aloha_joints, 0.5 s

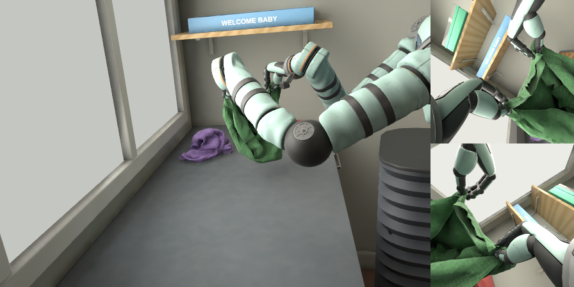R joints 54 -9 -36 100 17 -165 114, 494 -30 1060, 37 -44 -82, 73 -40 55, 0, tips 10 35 104, 19 45 106, 4 51 104. L joints 56 39 -24 91 100 -59 -20, 595 65 1061, 37 -44 -82, -26 80 -55, 0, tips 14 -34 105, 18 -46 105, 3 -39 106. Torso joints 250. Base. Camera 162 1078 1290, 41 -85 -32, -91 -40 -9
[0.970, 0.673, -0.424, 1.596, 1.751, -1.031, -0.349, 0.00, 0.014, -0.034, 0.105, 0.018, -0.046, 0.105, 0.003, -0.039, 0.106, 0.946, -0.164, -0.634, 1.742, 0.300, -2.874, 1.988, 0.00, 0.010, 0.035, 0.104, 0.019, 0.045, 0.106, 0.004, 0.051, 0.104, 0.250, 0.000, 0.000, 0.000]

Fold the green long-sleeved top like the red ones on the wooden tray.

[0.975, 0.668, -0.428, 1.587, 1.749, -1.031, -0.351, 0.00, 0.016, -0.062, 0.090, 0.016, -0.029, 0.097, 0.004, -0.028, 0.099, 0.947, -0.158, -0.632, 1.742, 0.305, -2.869, 1.987, 0.00, 0.016, 0.060, 0.091, 0.016, 0.024, 0.096, 0.004, 0.046, 0.102, 0.250, -0.042, 0.017, 0.203]
